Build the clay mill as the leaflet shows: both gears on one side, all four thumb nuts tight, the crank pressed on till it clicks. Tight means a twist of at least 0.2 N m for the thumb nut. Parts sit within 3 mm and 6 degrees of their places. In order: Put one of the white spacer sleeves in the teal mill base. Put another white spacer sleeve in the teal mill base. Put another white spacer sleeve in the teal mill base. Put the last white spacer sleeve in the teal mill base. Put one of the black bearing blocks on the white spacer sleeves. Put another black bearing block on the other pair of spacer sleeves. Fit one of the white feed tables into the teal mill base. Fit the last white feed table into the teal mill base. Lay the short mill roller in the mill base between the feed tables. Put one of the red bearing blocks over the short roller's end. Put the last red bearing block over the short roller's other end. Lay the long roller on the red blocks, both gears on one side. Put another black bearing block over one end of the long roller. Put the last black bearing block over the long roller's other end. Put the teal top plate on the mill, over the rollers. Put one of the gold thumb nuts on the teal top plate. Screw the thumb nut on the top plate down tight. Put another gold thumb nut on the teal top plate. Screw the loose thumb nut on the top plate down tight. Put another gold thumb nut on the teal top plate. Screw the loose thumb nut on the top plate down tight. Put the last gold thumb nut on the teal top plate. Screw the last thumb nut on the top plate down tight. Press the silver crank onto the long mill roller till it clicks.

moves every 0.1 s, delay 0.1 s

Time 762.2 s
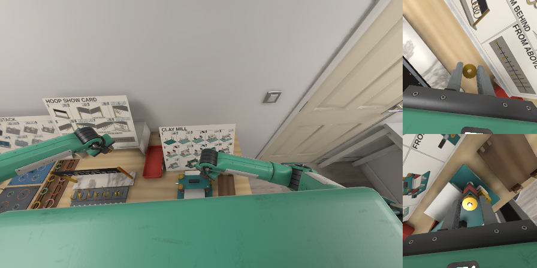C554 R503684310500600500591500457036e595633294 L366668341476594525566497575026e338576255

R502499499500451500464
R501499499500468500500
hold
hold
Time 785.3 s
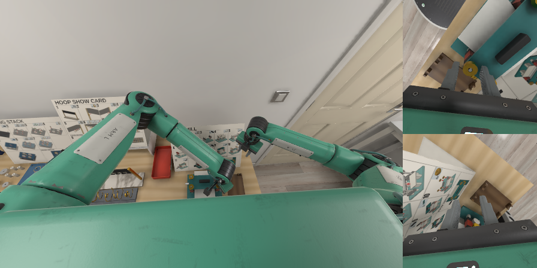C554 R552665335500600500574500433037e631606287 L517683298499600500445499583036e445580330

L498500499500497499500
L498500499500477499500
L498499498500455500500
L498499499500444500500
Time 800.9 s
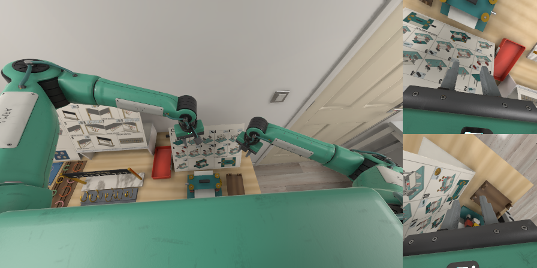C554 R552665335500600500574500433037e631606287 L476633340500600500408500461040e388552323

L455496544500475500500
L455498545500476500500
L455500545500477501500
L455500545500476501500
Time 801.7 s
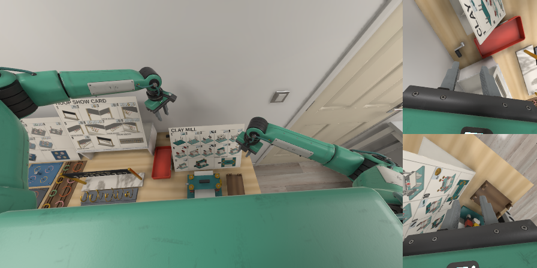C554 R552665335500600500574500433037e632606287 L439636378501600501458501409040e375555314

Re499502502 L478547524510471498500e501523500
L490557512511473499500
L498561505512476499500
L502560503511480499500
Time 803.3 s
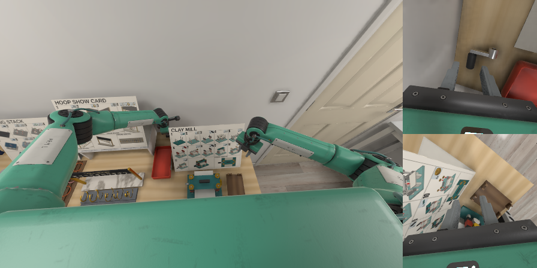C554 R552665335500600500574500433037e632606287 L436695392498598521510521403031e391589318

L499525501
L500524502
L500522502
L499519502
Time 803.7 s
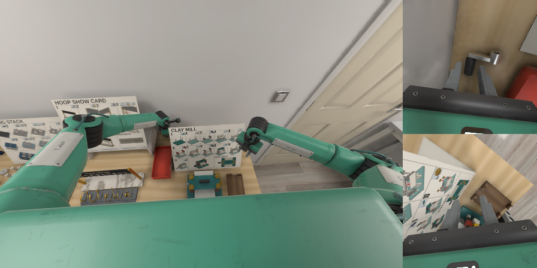C554 R552665335500600500574500433037e632606287 L436704393498598518511518402031e398596318

L499513501
L499506500
hold
hold
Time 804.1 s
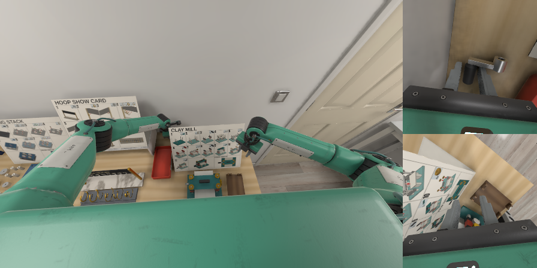C554 R552665335500600500574500433037e632606287 L436709394498598518511518402031e401600318

L499499499500500500469
L499499499
hold
hold
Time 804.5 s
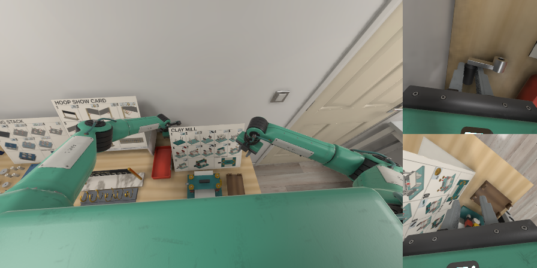C554 R552665335500600500574500433037e632606287 L436709394498598518511518402021e401600318

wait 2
L500489497
L501478495e490483504
L500470495
L500468494
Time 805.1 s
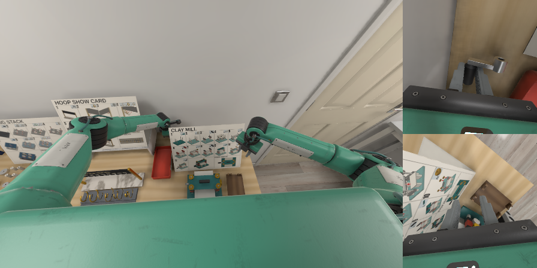C554 R552665335500600500574500433037e632606286 L436702393498598519511519402021e396593318

L500472494
L500478495
L500488496
hold
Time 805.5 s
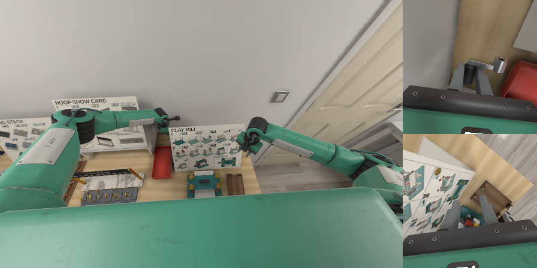C554 R552665335500600500574500433037e632606287 L436693391498598518511518402021e391587319

hold
hold
L500484496
L500469494
L500458492
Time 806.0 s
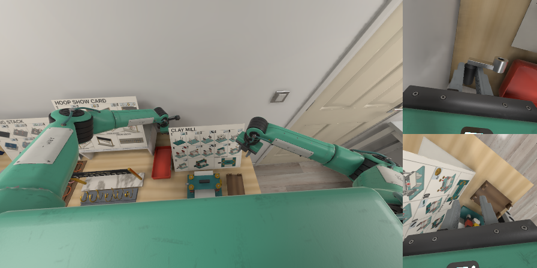C554 R552665335500600500574500433037e632606286 L436689390498598518511519402021e388583318

L500456490
L500454491499500500500
L501454492498500500500
L501449494496500500500e492471500
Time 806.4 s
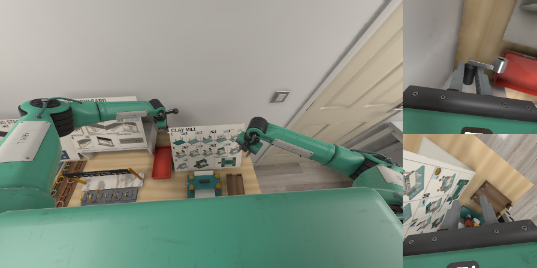C554 R552665335500600500574500433037e632606287 L437669387498598518511518402021e381572317

L500443495493501500500
L501440494491501499500
L502440490491501499500
L507446478492501499500
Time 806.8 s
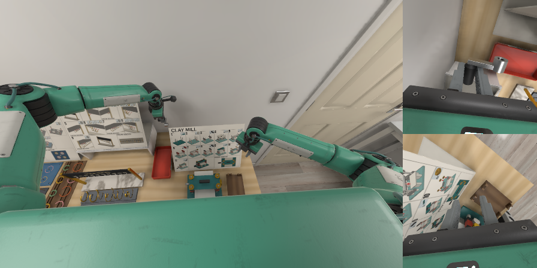C554 R552665335500600500574500433037e632606287 L437648385499600509510509401021e377560316

L512455464493501499500
L515472451495501500500e491483493
L518487444497502500500e490488492
L519497441
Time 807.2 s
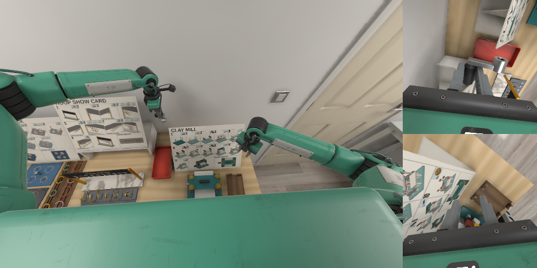C554 R552664335500600500574500433037e632606287 L443631369500600501509501400021e372551312

L519503441
L518514443500501500500
L518524448502501500500
L515535455503501500500
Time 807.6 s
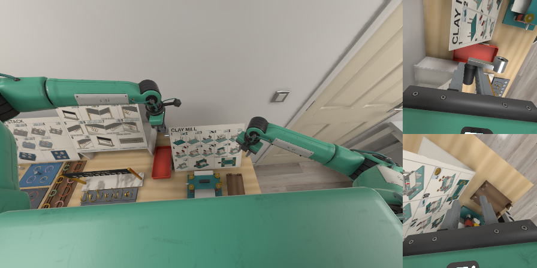C554 R552665335500600500574500433037e632606287 L450635346499600501507502400021e370554311

L513544461503501500500e507523506
L511549468504501500500e510528507
L509552471505501500500e511533506
L509552472505501500500e512538504
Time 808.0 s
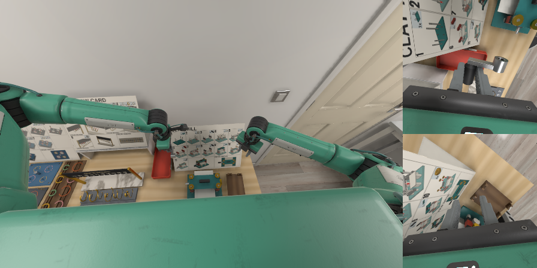C554 R552665335500600500574500433037e632606287 L456655330499600507506507400021e373565313

L509552472505501500500e513540503
L508551473505501500500e514540501
L508550473505501500500e513541498
L507540478504501500500e512534497
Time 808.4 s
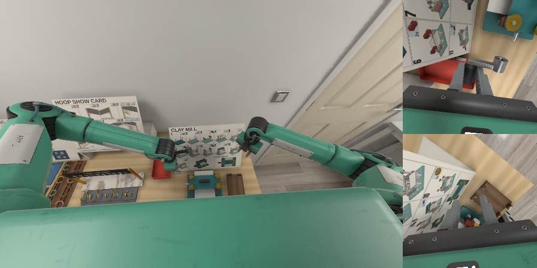C554 R552665335500600500574500433037e632606287 L460680318499599515504515401021e379583313

L505529483503501500500e509525497
L502515491e505513498
Le501504499
hold
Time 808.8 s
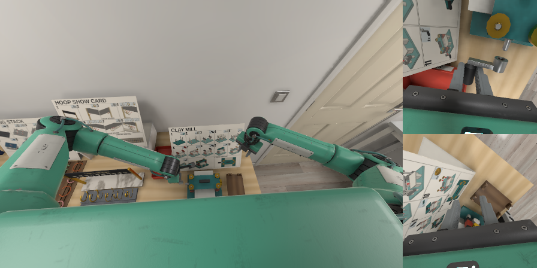C554 R552665335500600500574500433037e631606287 L461688314499598518503518402021e382590312

hold
hold
hold
L502506497502499500500
L505511495
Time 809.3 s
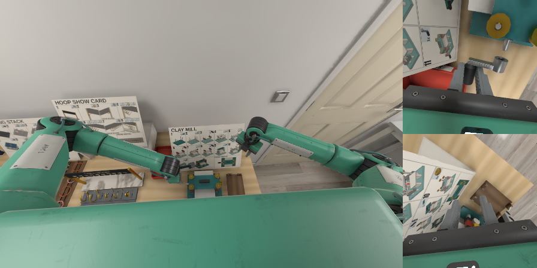C554 R552665335500600500574500433037e631606287 L462689314499598519504519402021e382591312

L507509496501499500500
L507502498
L506499499
L505499499
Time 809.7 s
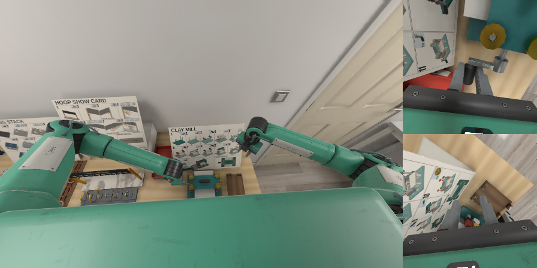C554 R552665335500600500574500433037e631606287 L465692313498598519504519402021e385594313

L504499499
hold
hold
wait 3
L499499498
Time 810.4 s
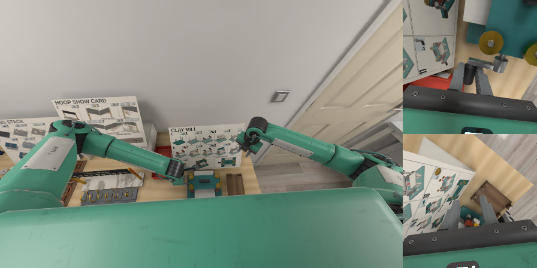C554 R552665335500600500574500433037e631606287 L466692313498598519504519402021e386594313

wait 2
L499499499
hold
L500499499
L504499499
L509499499
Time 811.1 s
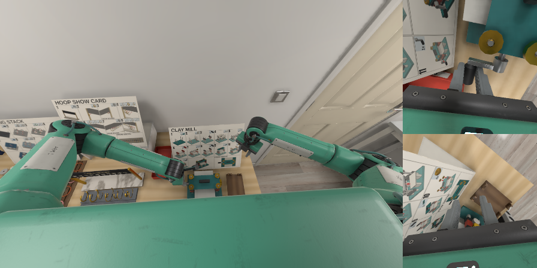C554 R552665335500600500574500433037e632606287 L466692313498598519504519402021e386595313

L510499499
L507499499
L506499499
L506499498e507500504
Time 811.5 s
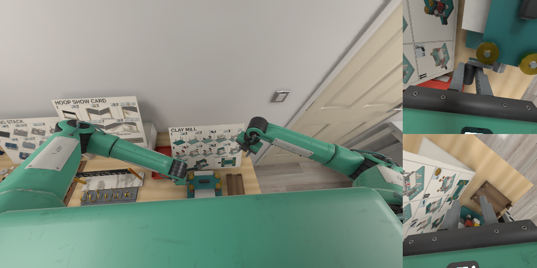C554 R552665335500600500574500433037e632606287 L469692313498598519504519402021e389596314

L506499498e507499504
hold
hold
hold
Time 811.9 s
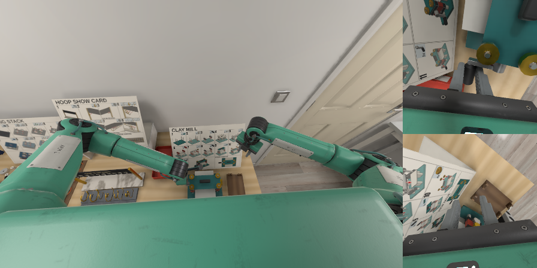C554 R552665335500600500574500433037e632606287 L470692313498598519504519402021e391595315

L504499498
L502499498
L499499498
L498499498
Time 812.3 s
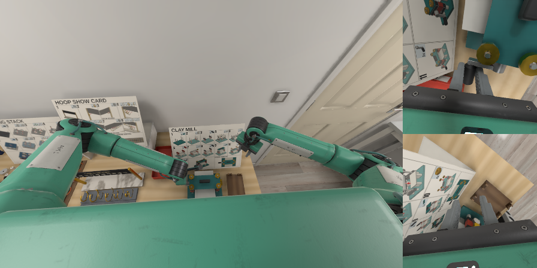C554 R552665335500600500574500433037e632606287 L469692313498598520505520402021e390595315

L498499498
hold
hold
L499499498
L500499498500500500515
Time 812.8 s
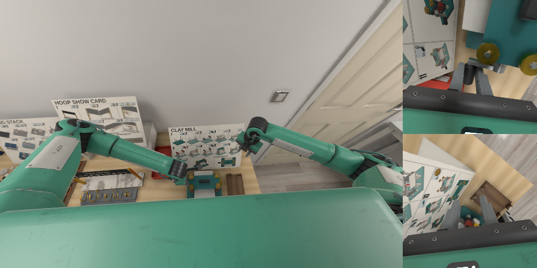C554 R552665335500600500574500433037e631606287 L469692313498598520505520402021e389595314

hold
hold
hold
hold
